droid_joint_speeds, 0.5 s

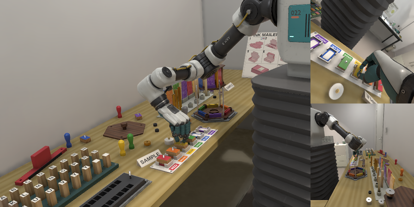R joints -4 49 110 87 -97 -85, 298 -326 47, 0 0 -100, -27 96 0, 4, tips 15 33 124, 16 59 125, 7 44 74, -10 40 66, -22 39 60. Torso joints 385. Base. Camera 1015 450 546, -59 -74 -32, -76 64 -10

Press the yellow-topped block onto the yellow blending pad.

[0.01, -0.09, -0.07, -0.08, -0.03, -0.06, 0.99, -0.001, 0.001, 0.000, -0.001, 0.000, 0.001, 0.000, 0.000, 0.001, 0.000, 0.000, 0.002, 0.000, 0.000, 0.000, 0.000, 0.000, 0.000, 0.000]
